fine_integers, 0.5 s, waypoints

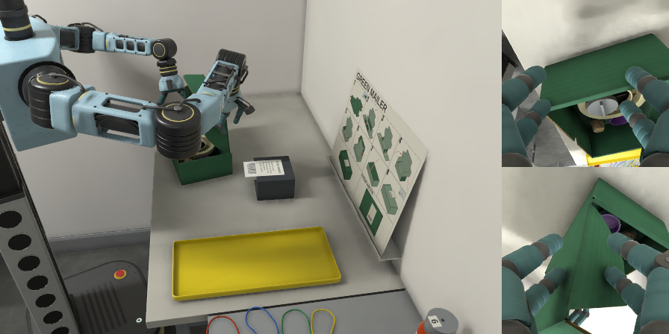R 508 -143 971, 6 34 -94, -92 -34 -18, 39, tips 18 -28 131, 19 27 131, -19 27 131, -19 -28 131. L 462 145 874, -2 -33 -94, 90 -42 12, 70, tips 18 43 131, 19 -43 131, -19 -43 131, -19 43 131. Base. Camera 31 -1159 1615, 39 71 -59, 87 -49 -1
50814,-14344,97090,-23334,15761,2078,3866,1825,-2760,13131,1857,2727,13129,-1857,2712,13088,-1857,-2765,13109,46214,14481,87375,24268,15033,-2865,6978,1847,4325,13069,1857,-4272,13086,-1857,-4306,13145,-1857,4339,13105,0,0,0

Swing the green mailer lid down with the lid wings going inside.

50822,-14337,97067,-23328,15765,2075,3883,1824,-2764,13127,1857,2779,13122,-1857,2645,13069,-1857,-2689,13128,45964,14126,85836,23984,15444,-2819,7012,1848,4347,13068,1857,-4310,13085,-1857,-4355,13137,-1857,4312,13096,3,3,-3
